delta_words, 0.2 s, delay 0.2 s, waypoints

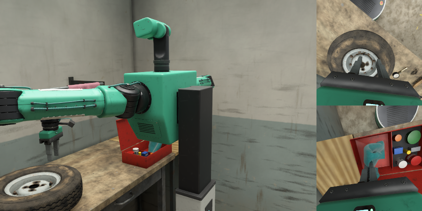R -21 483 1707, 1 100 0, -54 0 -84, 3. L -472 401 1040, 0 100 1, -12 0 -99, 44. Base. Camera 656, 0 17 98, 100 2 0

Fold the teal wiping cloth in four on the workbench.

R right 12 down 23 away 20 tipaway 0 close 1 L right 0 B500500500
